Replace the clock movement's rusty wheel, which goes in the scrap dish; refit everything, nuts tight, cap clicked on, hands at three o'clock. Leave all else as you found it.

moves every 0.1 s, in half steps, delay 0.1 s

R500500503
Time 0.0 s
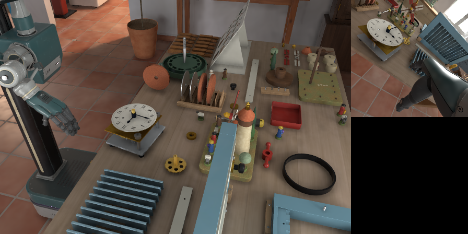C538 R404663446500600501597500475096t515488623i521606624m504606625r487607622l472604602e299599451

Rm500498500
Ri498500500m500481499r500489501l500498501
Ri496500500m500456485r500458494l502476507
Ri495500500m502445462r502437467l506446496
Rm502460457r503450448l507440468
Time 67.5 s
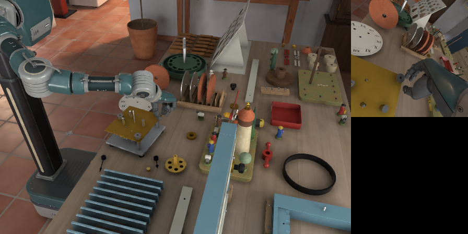C538 R488678481500600500559500581019t515530625i524564626m507564625r490540566l479540559e395619453

R481500510t500495500i500505500m500506500
R470500517
R472500518
R479500516
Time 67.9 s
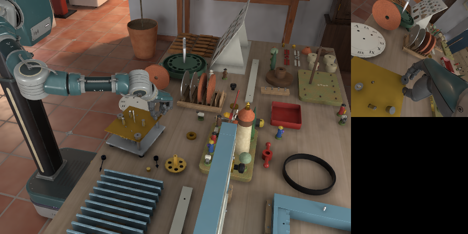C538 R483679483500600499559500580029t515525625i524568626m507569625r490540566l479540559e391619449

hold
hold
Rt500503500i500498500m500499500
R497498503t500507500i500494500m500496500
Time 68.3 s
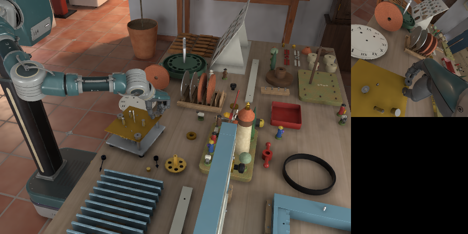C538 R482679484500600500559500580028t515526625i524568626m507569625r490540566l479540559e390619449

hold
Rt500505500i500494500m500496501
Rt500500499i500499499m500498500
Rt501505498i499497499
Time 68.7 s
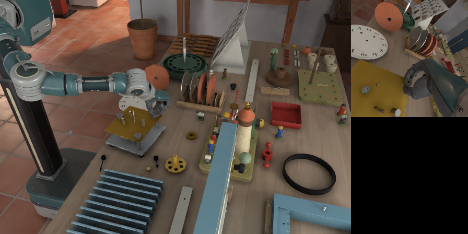C538 R482679484500600500559500581020t515530625i524564626m507566626r490540566l479540559e390619448

Rt501510497i499495498m499497498r500500497l500500498
Rt501513497i499493499m499495498
Ri499494498r500500497l501500497
Rt501511497i499494498r500500497
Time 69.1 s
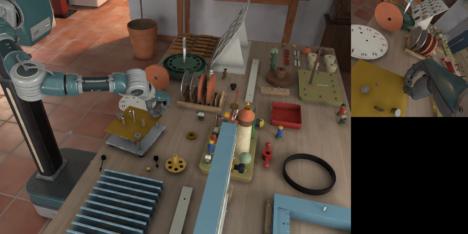C538 R482679484500600500559500581018t515532624i524563626m506565625r490540563l479540557e390619448

Rr500500497l501501498
Rr500500497l500500498
hold
Rr500501497l500500498
hold
Rt501510497r500501498l500501498
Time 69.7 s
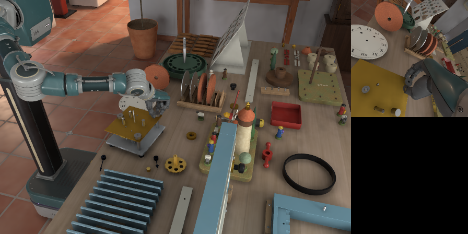C538 R482679484500600500559500581018t515532624i524563625m506565625r490541558l479540553e390619448

R499496502
Rr499501498l500501498
hold
hold
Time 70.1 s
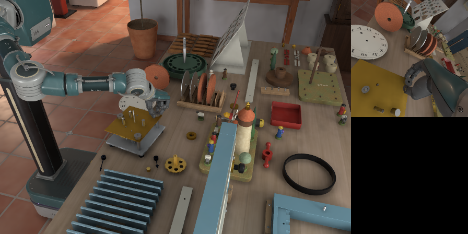C538 R482678484500600500559500581018t515532624i524563625m506565625r490542556l478541551e390619448

R499496502r500502499
R499494502
R499490502
R499488502
R499490502
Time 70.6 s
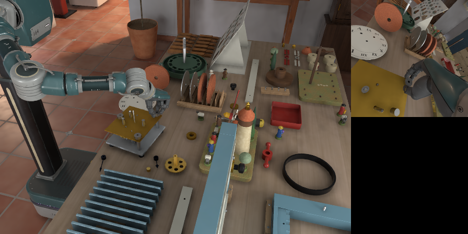C538 R482677484500600500559500580018t515532624i524563625m506565625r490543555l478541551e390618448

R497494503
hold
hold
R500480503
